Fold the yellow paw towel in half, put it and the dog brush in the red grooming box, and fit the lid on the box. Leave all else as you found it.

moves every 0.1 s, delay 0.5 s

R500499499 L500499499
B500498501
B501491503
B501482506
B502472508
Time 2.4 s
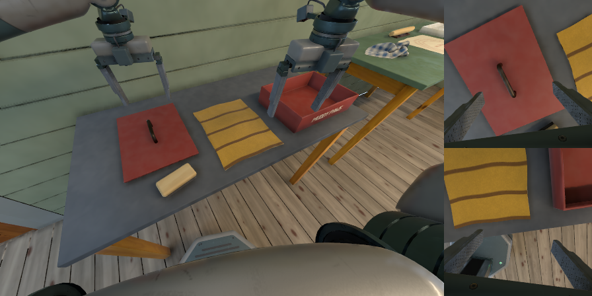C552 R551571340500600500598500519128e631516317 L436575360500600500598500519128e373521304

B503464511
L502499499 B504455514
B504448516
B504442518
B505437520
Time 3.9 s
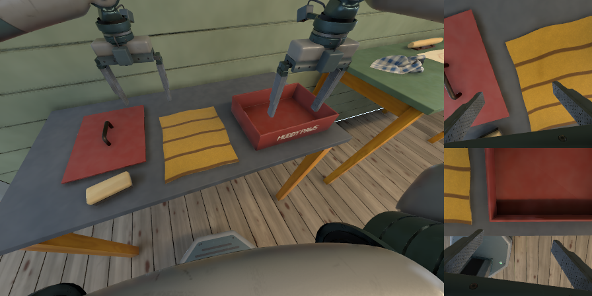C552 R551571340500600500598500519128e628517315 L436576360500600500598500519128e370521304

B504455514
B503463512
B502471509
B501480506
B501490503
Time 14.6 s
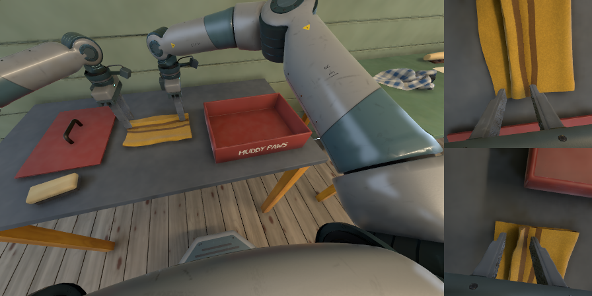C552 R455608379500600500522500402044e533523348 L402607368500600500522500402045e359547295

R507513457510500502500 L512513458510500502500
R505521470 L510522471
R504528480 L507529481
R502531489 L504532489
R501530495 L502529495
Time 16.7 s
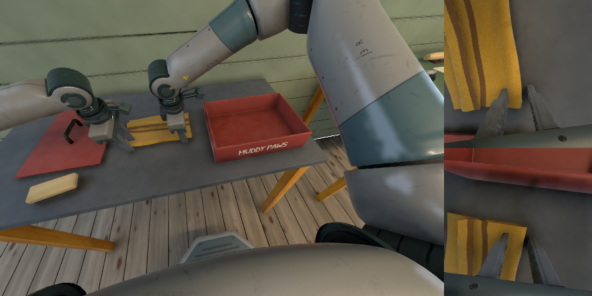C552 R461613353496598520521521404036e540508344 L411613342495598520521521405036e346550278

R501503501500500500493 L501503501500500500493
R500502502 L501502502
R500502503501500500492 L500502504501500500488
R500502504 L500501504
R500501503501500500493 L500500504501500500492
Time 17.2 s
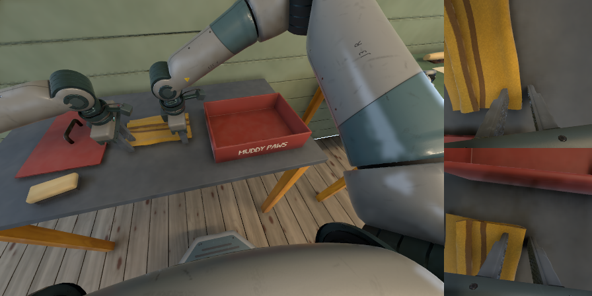C552 R461614353496598520521520404036e539509345 L411614343495598520521521405035e346551278

R500501504 L500501504
R501501503500500500492 L500501503500500500494
R501501503 L500501503
R501502503500500500494 L500501503500500500495
R500502504500500500494 L500501504500500500495
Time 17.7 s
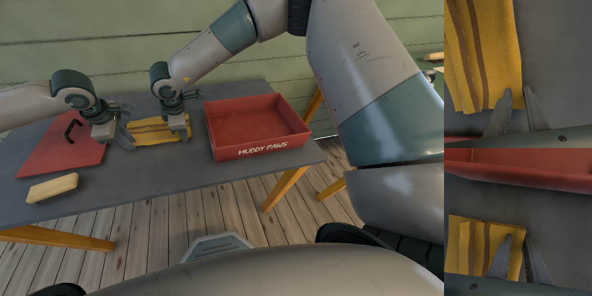C552 R461614354496598520521520404022e539509345 L411614344496598520521520404022e347551279

R500502504500500500495 L499501504
R501501504500500500495
R501501503500500500495 L500501503
hold
L500501501
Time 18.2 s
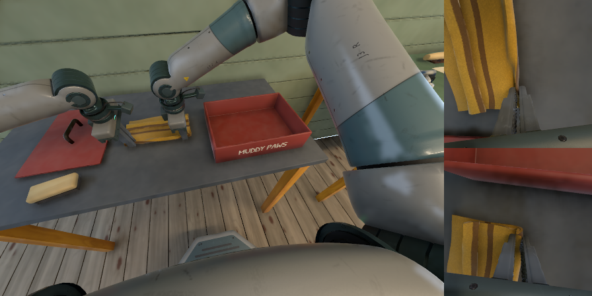C552 R460614355496598521521521405011e539509345 L410614345496598520521521405006e347551279

hold
hold
hold
hold
R500486504 L499486504
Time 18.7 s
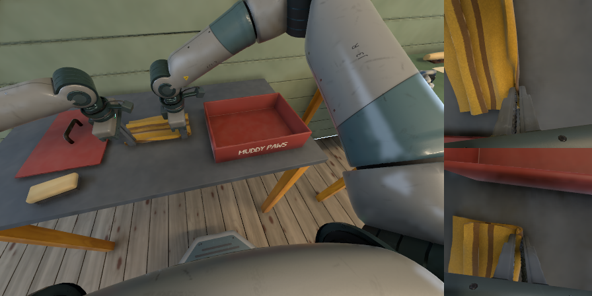C552 R460614357496598521521521405011e539510345 L410614346496598520521521405006e347551280

R499469509 L499469510
R498449515 L498449516
R498438518 L499437517
R500431519e510475489 L501430519e512466515
R502430519e509475489 L503429520e516464517
R507430519498500500500e510478490 L507430520498500500500e521463522
R512432520495501499500e510483492 L512431520496500500500e527463527
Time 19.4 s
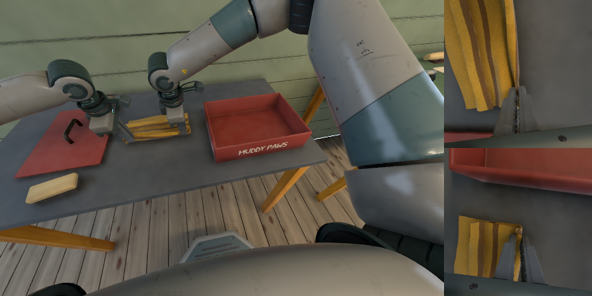C552 R460608358496598521521521405010e540508344 L410609348496598520521520404005e348550280

R518433519492501499500 L519433519493501499500e534455529
R524435519491501498500 L525435518491501499500e540445527
R532439518490501498500 L532439518490501499500e547440526
R540443518491501498500 L539442518491501499500e553440525
R549453517491501498500 L549452518492501499500e559450528
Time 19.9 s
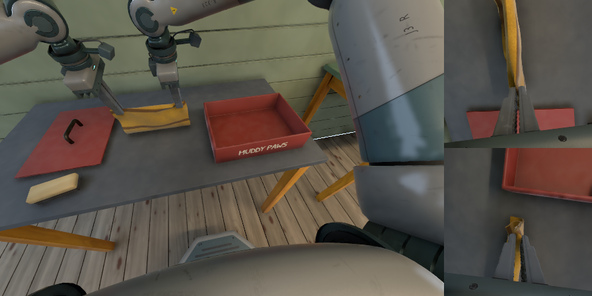C552 R460580367496598519521520404010e545498340 L410581357497598519521519404005e353536286

R558463517493500498500 L558462517493500499500e563456527
R565477516495500498500 L565476516e561469527
R569487516 L569486515e559480527
R571495515499499499500 L571495513e556490527
R572499514 L571499513e557496526
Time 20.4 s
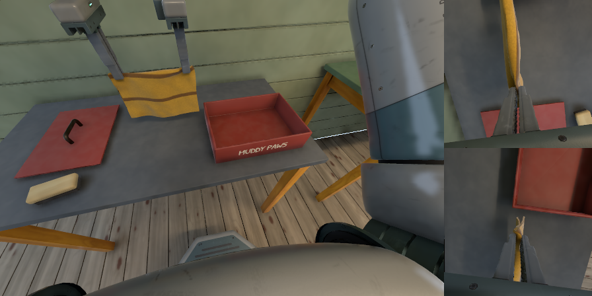C552 R472555375498600506520506402010e551493337 L422555365499600505520506402005e369514297

R572501514 L572501512500499499500e559498525
R572502513 L572502512e562500523
R572502513500499499500 L572502512e564502521
R571503513 L571503512501499500500e567504519
R570506512 L570507511e568508517
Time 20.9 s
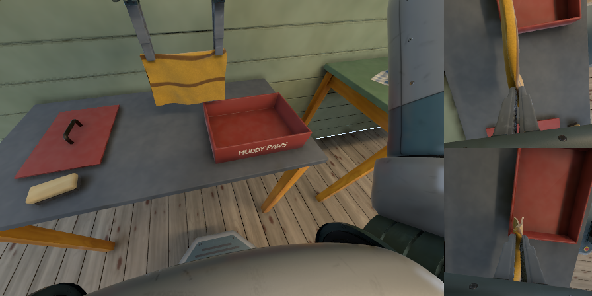C552 R499547382499600500521500402010e568492336 L449547372499600500520500402005e394501308

R566514512 L566514510501499500500e565512515
R554530508 L554531507e547520514
R539547504 L539547503e526525514
R522559494500499499500 L521560495e501528514
R511564485 L510565485
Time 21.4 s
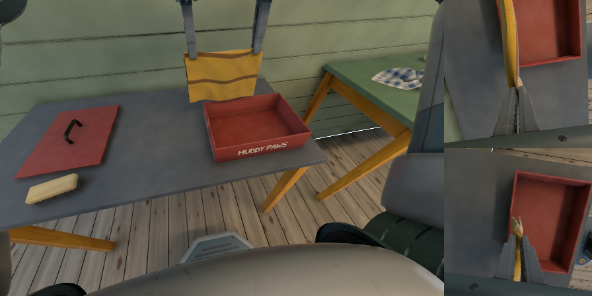C552 R528548388499600500522500402010e590496333 L479548377500600500522500402005e419500317

R506560473 L506561473
R507555464 L507555463
R509548457 L509548456
R510544453e531519485 L510545452
R510542451 L509542451
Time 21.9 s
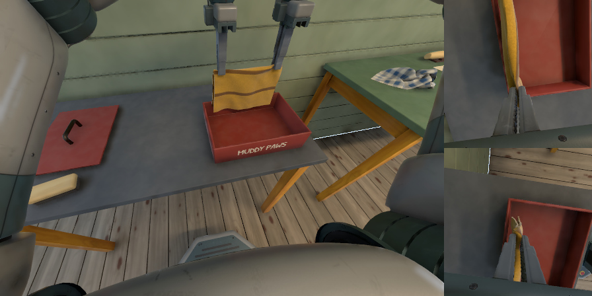C552 R547565391500600500522500402010e606505331 L498564379499600500522501402005e436506322

R509541450 L509542450
R509542450 L509542451
R509541451 L509541452
R509536457e521518487 L509536456
R508529464e517515489 L507529463
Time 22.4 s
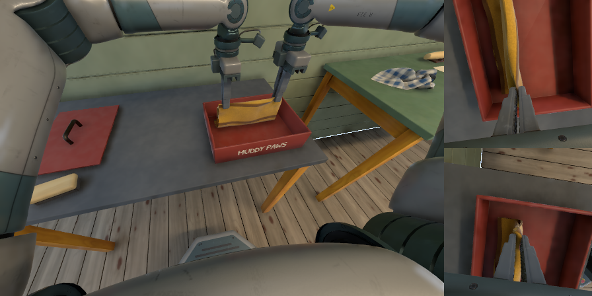C552 R551587375500600501522501403010e619516327 L502587364499600501522501402005e427515325

R504518476e511509493 L504518476
Re504505498 L501509488
hold
hold
R500499499
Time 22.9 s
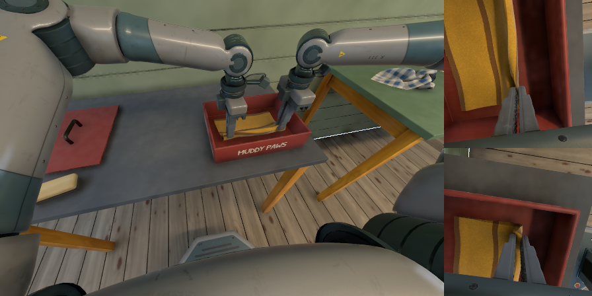C552 R555605356500600501522501403010e630524320 L506604345499600501522501402005e424521327

R500499499
hold
hold
R498499499 L498499499
hold
hold
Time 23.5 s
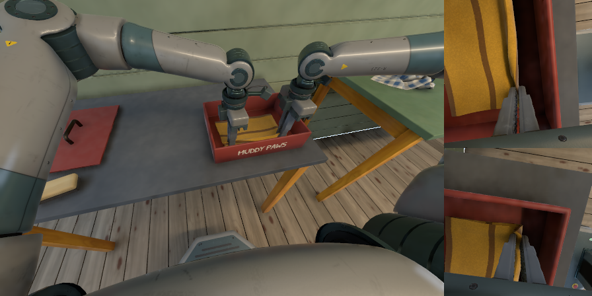C552 R556608352500600500522500403010e633526319 L507608341500600500522500402005e425523328

hold
L499499498
hold
hold
L499499499
R499499499500500500524 L499499499500500500529
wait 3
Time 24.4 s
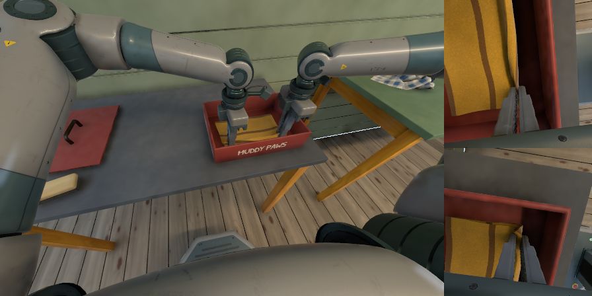C552 R556608352500600500522500403010e633526319 L507608341500600500522501402005e425523328

R499491499 L499491499
R500477499 L499476499
R501459499 L497457498e496476492
R503445499 L493443496e492468488
R511440501 L480443493500499500505e480468485
R524443503 L462455487500498500500e463476483
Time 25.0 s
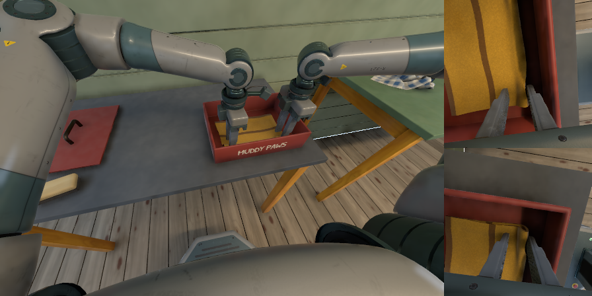C552 R556608352500600500522500403034e633526319 L507608341500600500522500402034e425523328

R538452506 L446473483499497500504e447485481
R550463508 L436489479499497500500
R557471510e525510471 L433498478499497500505
R561476510e523512472 L432503477499497500500
R563477510e520512474 L431504477500497501504
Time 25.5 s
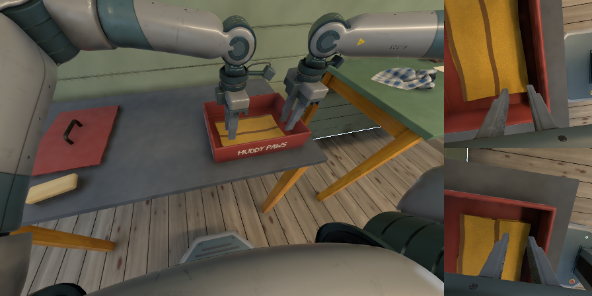C552 R557592352500600500522500403034e634521315 L504592340500600501522501403039e422513324

R563477510e517511477 L430504477500497501500
R557479509 L430504477499497501504
R548483508 L431504477499496500500
R534488506 L431504477499496500504e440513454
R519493503 L430504478
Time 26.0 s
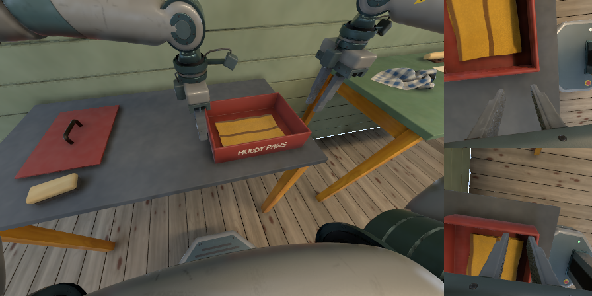C552 R577577356499600500523500403034e644522303 L480585332501600500526500404048e397510315

L431503477499497501505
L431503477499497501500
L431503477500496501504
L431503478500497501500e456521437
L431504477500497501504e462521435
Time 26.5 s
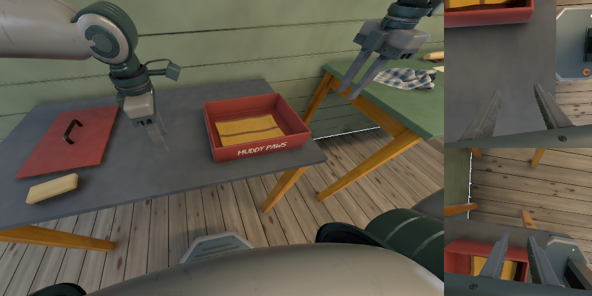C552 R600569360499600500523500403034e649527296 L451587323501600500531500405060e370514298

L432503478500497501500
L432504478500496501505
L432503478499496501500
L433504478499496501506
L435505479500496501500
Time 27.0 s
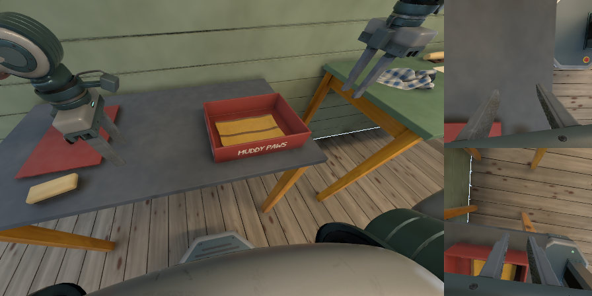C552 R602568361500600500522500403034e650527295 L423589314501600500536500407069e348523273

L439510480500496501500
L444515482
L453522485
L464527489
L477525492
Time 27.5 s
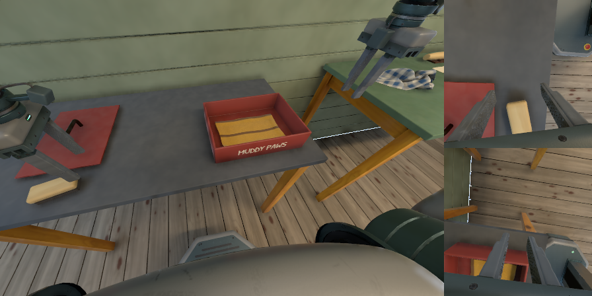C552 R602568361500600500522500403034e650527296 L394590305501600500540500408084e335534245

L488516495
hold
L499500499
hold
hold
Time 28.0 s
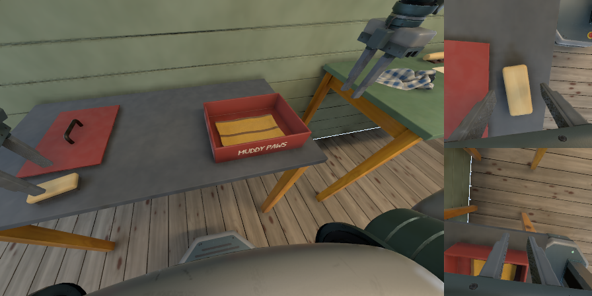C552 R602568361500600500522500403034e650527296 L372598298501600500543500410084e332545225

hold
hold
L501499500
hold
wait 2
L500511499
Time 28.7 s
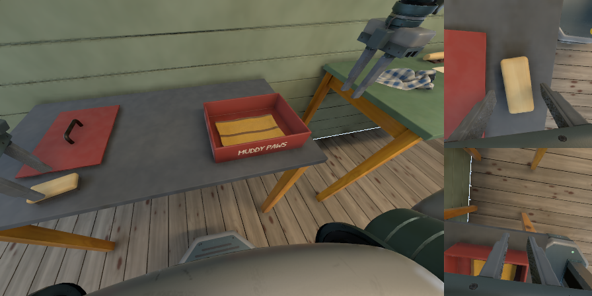C552 R602568361500600500522500403034e650527296 L369602297500600500543500410084e332547222

L501521499
L501529498
L501528498
L501519498
L500510499
hold
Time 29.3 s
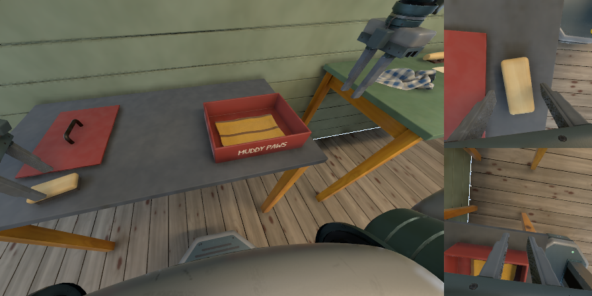C552 R602568361500600500522500403034e650527296 L369603297500600500543500410084e332547222

L500500499500501500460
L500499499500501500460
L500499499500500500460
L500499499500500500490
L500496499500500500490
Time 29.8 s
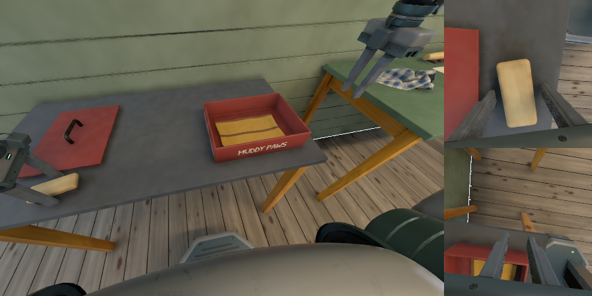C552 R602568361500600500522500403034e650527296 L370612297500600500543500410084e332549221

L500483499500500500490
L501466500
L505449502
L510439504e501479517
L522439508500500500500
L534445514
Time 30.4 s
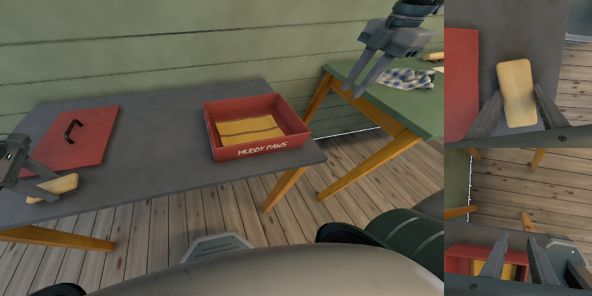C552 R602568361500600500522500403034e650527296 L369612297500600499543500410055e332549221

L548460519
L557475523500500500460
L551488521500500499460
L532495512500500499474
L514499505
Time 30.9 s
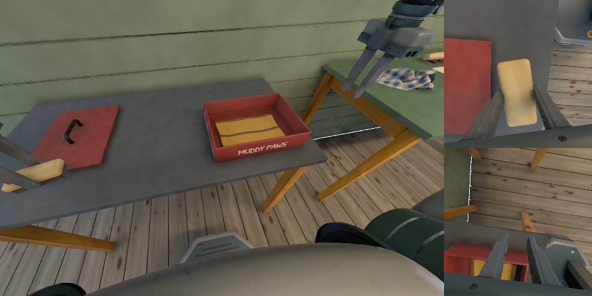C552 R602568361500600500522500403034e650527296 L374591299500600500543500410054e332543226

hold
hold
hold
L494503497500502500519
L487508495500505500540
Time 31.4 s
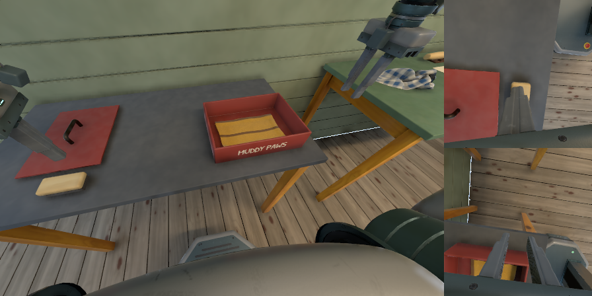C552 R602568361500600500522500403034e650527295 L392582307499600500543500410000e335531245

L479513492500508500540
L475517490500511500540
L475519490500512500538
L476520490500511500517
L476524491500509500500
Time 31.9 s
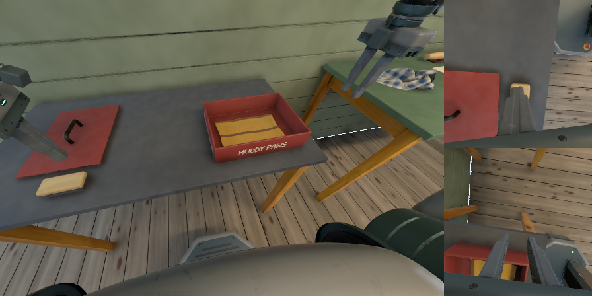C552 R602568361500600500522500403034e650527295 L392583307500600500542500409012e336532246

L475528491
L477530491500503501500
L482528492
L489519495
hold
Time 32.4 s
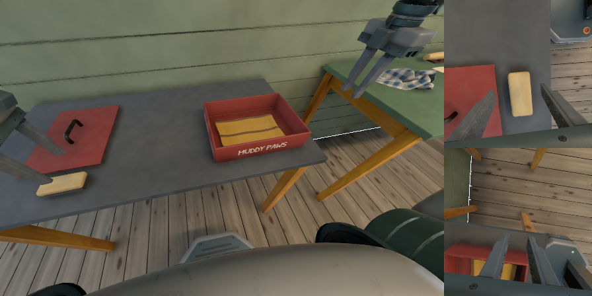C552 R602568361500600500522500403034e650527296 L382590303500600500528500404084e333538237

L499502499
hold
hold
L500510499
L500521499
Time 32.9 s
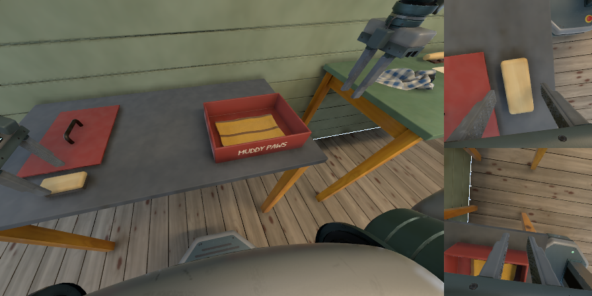C552 R602568361500600500522500403034e650527296 L374601301500600500524500403084e332545228

L500529499
L500528498
L500519499
hold
hold
L501500499501499499460
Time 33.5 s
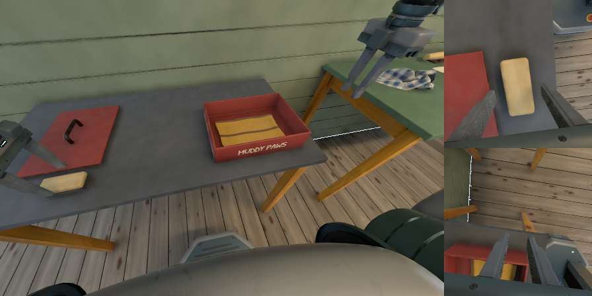C552 R602568361500600500522500403034e650527296 L374604301499600500524500403084e332546228

L500500499501499499460
L500499499500500500460
L500500499500500500490
L500497499500500500490
L500484499500500500490
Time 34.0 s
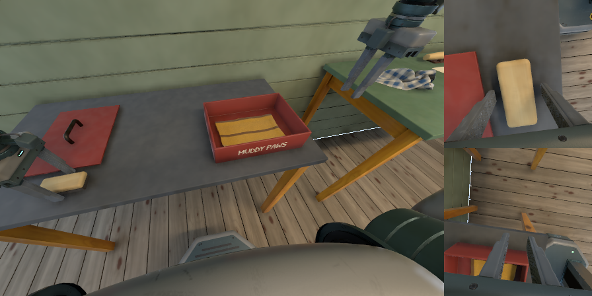C552 R602568361500600500522500403034e650527296 L374612301499600500524500403084e332547227

L501468499
L504450501e501484508
L509441503500500500500
L520439508
L532445512
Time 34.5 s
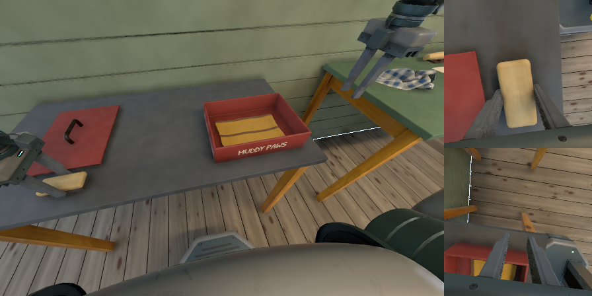C552 R602568361500600500522500403034e650527296 L374612301500600500525500403055e332548227

L545459518
L554473522
L561486525e517469560
L563494525
L564498526
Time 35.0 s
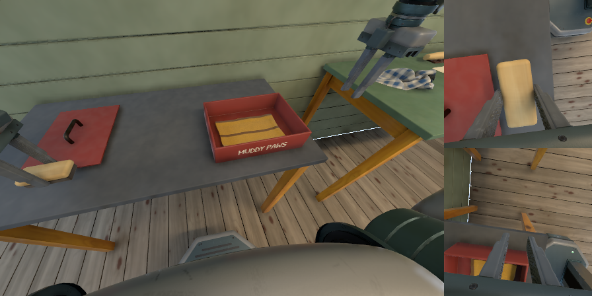C552 R602568361500600500522500403034e650527296 L377593302500600501525501403055e333541230

L564500525
L564501526
L564501526e537480560
L564501526e541481559
L564500526e544482556
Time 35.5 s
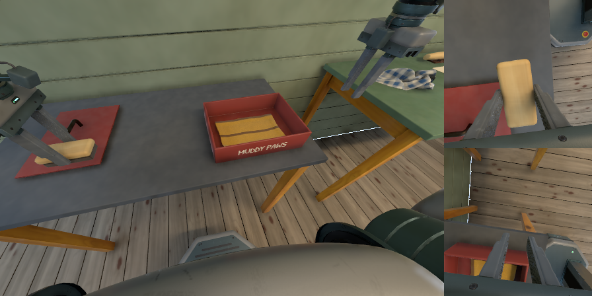C552 R602568361500600500522500403034e650527296 L398582311499600500525500403055e338529253

L563500526e547486554
L563500526e550489552
L563500526e552491549
L563500526e555492546
L563501526e556494542
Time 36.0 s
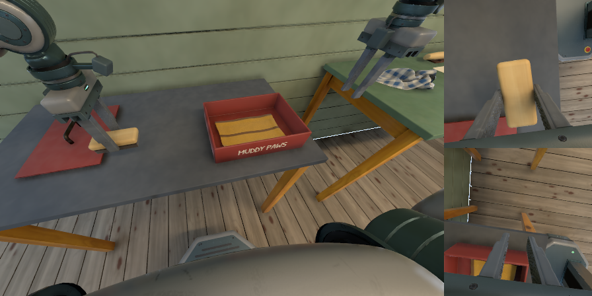C552 R602568361500600500522500403034e650527295 L425582322499600499525500403055e352519280

L563501526e558496539
L563501526e559498536
L563500526e560500533
L563500526e563501530
L563500526e563502526
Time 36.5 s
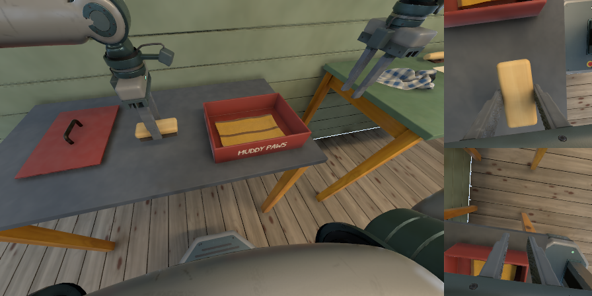C552 R602568361500600500522500403034e650527295 L452583334499600499525499403055e374514302

L563500527e564504523
L562500527e565505520
L562500526e566506516
L560500525e565506512
L553500522
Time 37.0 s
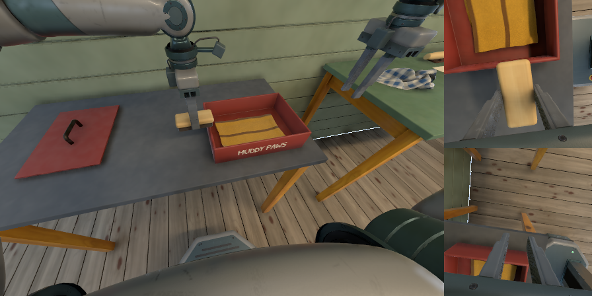C552 R602568361500600500522500403034e650527295 L478583345499600499525499403055e399513317

L542499518
L525499511
L511499505
hold
L499498500
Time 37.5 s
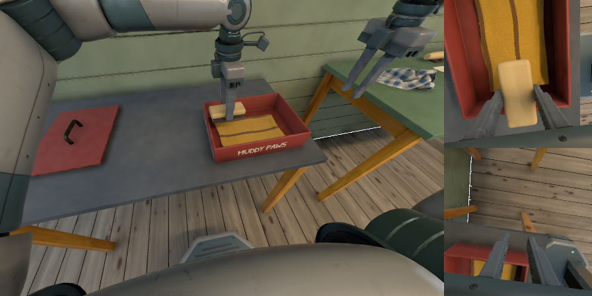C552 R602568360500600500522500403034e649527295 L505584356499600499525499403055e426514325

hold
hold
L499513499
L499528499
L498544499
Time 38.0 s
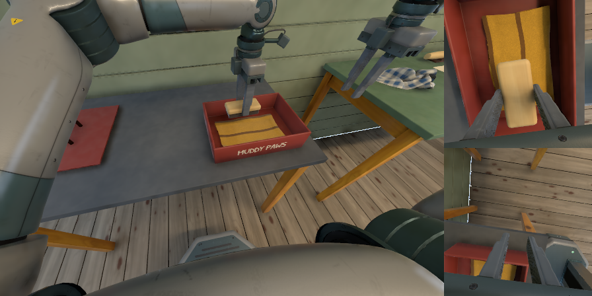C552 R601568360500600500522500403034e649526295 L516584361500600500525500403055e438516326

L499550499e500527508
L499548499
L499541498501500500521
L499525499
hold
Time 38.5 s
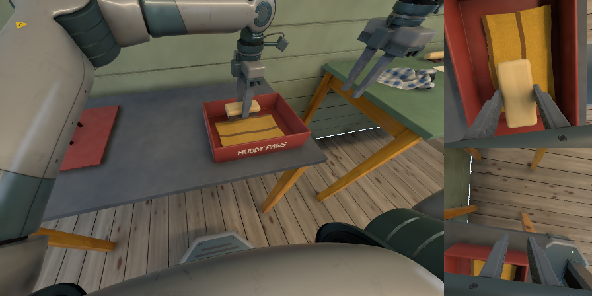C552 R602568360500600500522500403034e649527295 L516588361500600500525500403055e438518327

L499503499
hold
hold
hold
hold
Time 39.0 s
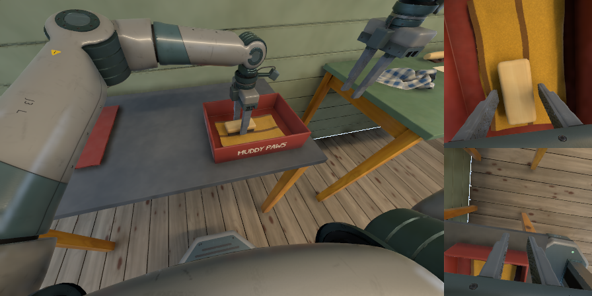C552 R602568360500600500522500403034e649527295 L516607361500600500525500403076e438528330

hold
hold
L499498499
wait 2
L499483498
L498466498
L493447499e496471492
L486440498e493468491
L474448498500497500500e480471490
L463464497499493500500e469480491
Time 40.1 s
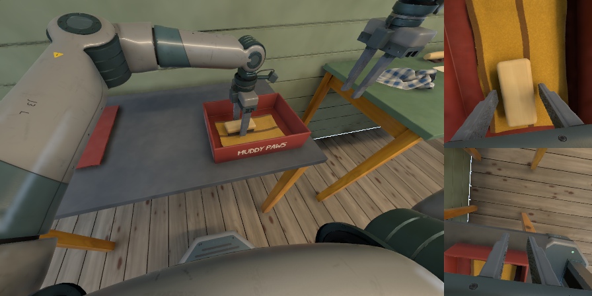C552 R602568360500600500522500403034e649527295 L516607361500600501525501403076e438528330

L453481498499487500500e460488492
L448492498499482500496e454493491
L440498497500480500500e449496490
L434500497500480500500e444497486
L429500496500480500500e441499483
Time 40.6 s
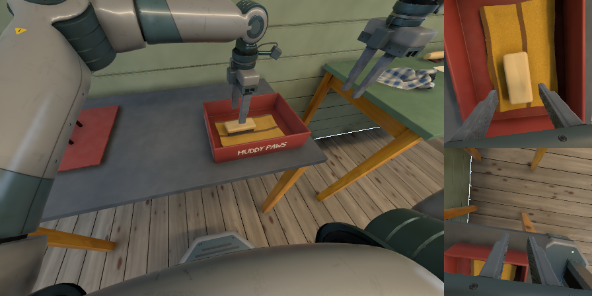C552 R602568360500600500522500403034e649527295 L513591361500600501525501403076e434518327

L427500496499480500500e442500480
L427500496499480500500e443501478
L427500497499481500495e446502476
L427501497500481501500e448503474
L427501497500481501500e450505472
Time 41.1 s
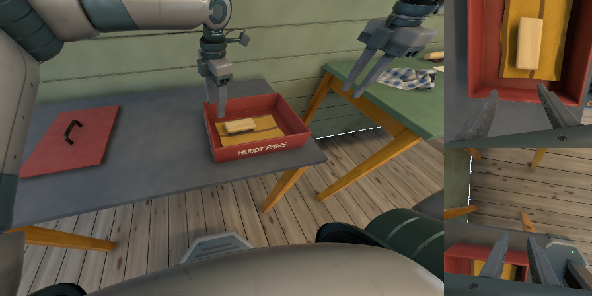C552 R602568360500600500522500403034e649527295 L490585360500600501547500412072e414513322

L427500496500480501500e452505470
L427500496500480500500e455506469
L427500496500480500500e457507468
L427501496499481500496e460508468
L427500497499481500500e463509468
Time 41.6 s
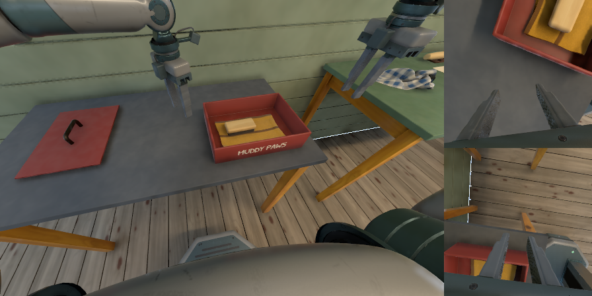C552 R602568360500600500522500403034e650527295 L460585360501600500570500429067e389513312

L427500497500481501500e467507468
L427501497500480501500e469510469
L427500496500480501500e472509470
L427501496500480500500e474511471
L427501496500481500493e478509473
